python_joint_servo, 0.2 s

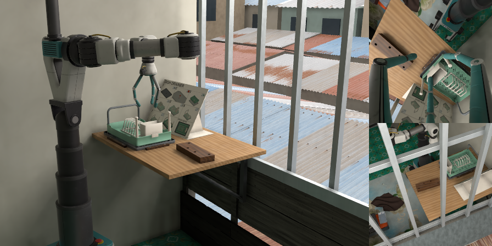R joints 94 51 -93 141 92 -86 0, 388 -88 253, 0 0 -100, 0 100 0, 79, tips 0 -47 199, 40 23 199, -40 23 200. Torso joints 441. Base. Camera -1052 -1757 751, 69 68 -26, 70 -71 0
arm.servo_j([1.649, 0.886, -1.625, 2.466, 1.601, -1.509, 0.006])
arm.gripper.move(0.079)
arm.move_thumb(0.000, -0.047, 0.199)
arm.move_index(0.040, 0.023, 0.199)
arm.move_middle(-0.040, 0.023, 0.200)
torso.move(0.441)
base.move(0.000, 0.000, 0.000)

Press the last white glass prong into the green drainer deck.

finish()
